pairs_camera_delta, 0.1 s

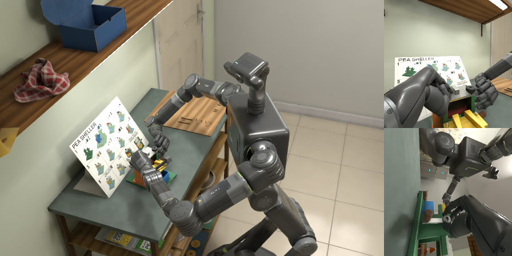R -167 125 2018, -31 77 -56, 77 -14 -62, 9, tips 15 35 124, 24 59 125, 1 58 124, -10 43 56, -22 41 51. L -213 126 1900, 3 -3 100, 72 69 -1, 0, tips 21 -44 80, 18 -48 125, 6 -44 74, -10 -40 66, -22 -39 59. Base. Camera 1382, -3 -80 -59

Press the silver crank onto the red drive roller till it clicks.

R: position x=-2 y=+3 z=-4 rotation rx=-0.5 ry=+0.2 rz=-0.2 grip=-9 thumb thumb_x=+5 thumb_y=+36 thumb_z=-18 index index_x=-4 index_y=-21 index_z=-10 middle middle_x=+3 middle_y=-19 middle_z=-10 ring ring_x=+0 ring_y=+0 ring_z=+0 little little_x=+0 little_y=+0 little_z=+0 | L: position x=+3 y=+1 z=+6 rotation rx=+0.0 ry=+0.0 rz=+0.0 thumb thumb_x=+0 thumb_y=+0 thumb_z=+0 index index_x=-1 index_y=-1 index_z=+0 middle middle_x=+0 middle_y=+0 middle_z=+0 ring ring_x=+0 ring_y=+0 ring_z=+1 little little_x=+0 little_y=+0 little_z=+0 | base forward=+0 left=+0 turn_left=+0.0
